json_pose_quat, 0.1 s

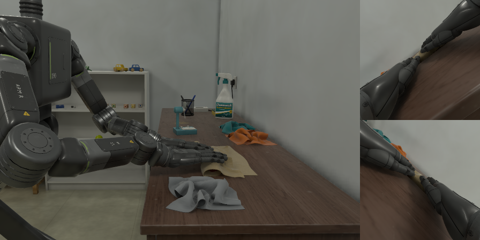R 528 -118 765, 45 16 -88, 82 31 48, 30, tips 56 104 74, 26 144 96, 4 153 101, -17 145 97, -40 124 84. L 500 1 757, 48 -12 -87, -86 12 -49, 30, tips 55 -104 74, 27 -144 97, 4 -153 102, -17 -145 97, -39 -124 84. Base. Camera 429 -964 1108, 5 98 -18, 100 -4 1
{"right": {"position": [0.528, -0.118, 0.765], "rotation": [0.143, 0.552, 0.796, 0.203], "gripper": 0.030, "thumb": [0.056, 0.104, 0.074], "index": [0.026, 0.144, 0.096], "middle": [0.004, 0.153, 0.101], "ring": [-0.017, 0.145, 0.097], "little": [-0.040, 0.124, 0.084]}, "left": {"position": [0.500, 0.001, 0.757], "rotation": [0.149, -0.628, 0.735, -0.208], "gripper": 0.030, "thumb": [0.055, -0.104, 0.074], "index": [0.027, -0.144, 0.097], "middle": [0.004, -0.153, 0.102], "ring": [-0.017, -0.145, 0.097], "little": [-0.039, -0.124, 0.084]}, "base": [0.000, 0.000, 0.000]}

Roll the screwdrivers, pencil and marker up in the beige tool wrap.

{"right": {"position": [0.517, -0.119, 0.762], "rotation": [0.140, 0.553, 0.796, 0.199], "gripper": 0.028, "thumb": [0.055, 0.104, 0.074], "index": [0.027, 0.142, 0.098], "middle": [0.005, 0.153, 0.102], "little": [-0.040, 0.123, 0.085]}, "left": {"position": [0.488, 0.000, 0.751], "rotation": [0.139, -0.630, 0.737, -0.203], "gripper": 0.029, "thumb": [0.056, -0.104, 0.074], "index": [0.027, -0.143, 0.098], "little": [-0.039, -0.117, 0.092]}}
